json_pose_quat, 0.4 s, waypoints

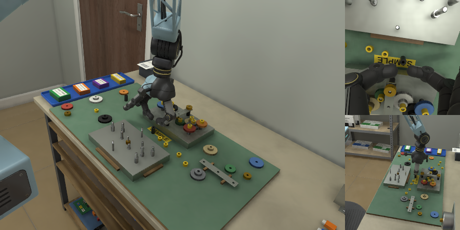R 680 36 68, -10 1 -100, 9 100 0, 16, tips 0 -21 158, 30 120 161, 0 18 160, -30 120 161. Camera 47 -420 596, 72 44 -54, 57 -82 10
{"arm": {"position": [0.680, 0.036, 0.068], "rotation": [0.048, -0.047, -0.998, -0.004], "gripper": 0.016, "thumb": [0.000, -0.021, 0.158], "index": [0.030, 0.120, 0.161], "middle": [0.000, 0.018, 0.160], "ring": [-0.030, 0.120, 0.161]}}

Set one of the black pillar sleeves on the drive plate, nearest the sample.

{"arm": {"position": [0.680, 0.040, 0.056], "rotation": [0.050, -0.048, -0.998, -0.005], "index": [0.030, 0.122, 0.159], "ring": [-0.030, 0.122, 0.159]}}
